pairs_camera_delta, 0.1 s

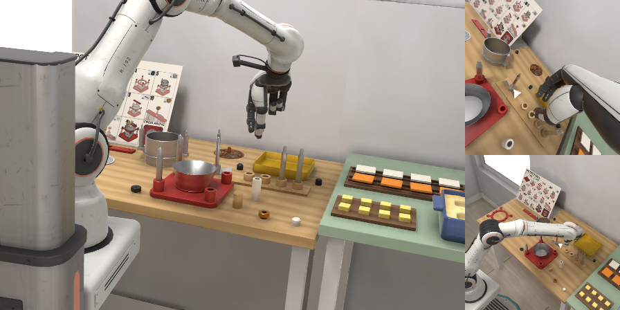R 70 -74 1674, -9 95 31, -10 -31 94, 28, tips 21 42 177, 34 91 178, 9 91 178, -14 57 93, -30 56 85. Base. Camera 596, 8 -95 -30

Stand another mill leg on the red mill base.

position x=+47 y=+10 z=+2 rotation rx=-0.4 ry=+0.0 rz=-0.2 thumb thumb_x=+0 thumb_y=+0 thumb_z=+0 index index_x=+0 index_y=+0 index_z=+0 middle middle_x=+0 middle_y=+0 middle_z=+0 ring ring_x=+0 ring_y=+0 ring_z=+0 little little_x=+0 little_y=+0 little_z=+0 | base forward=+0 left=+0 turn_left=+0.0
